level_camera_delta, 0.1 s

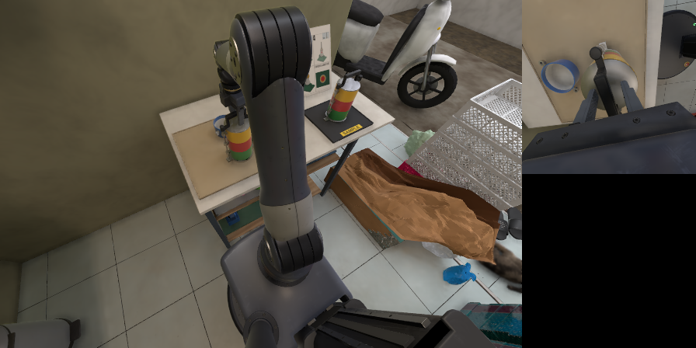R -89 504 569, 0 100 -1, 61 -1 -80, 42. Base. Camera 718, 0 84 54, 100 0 0

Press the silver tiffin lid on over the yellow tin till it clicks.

R499483500 B500500500
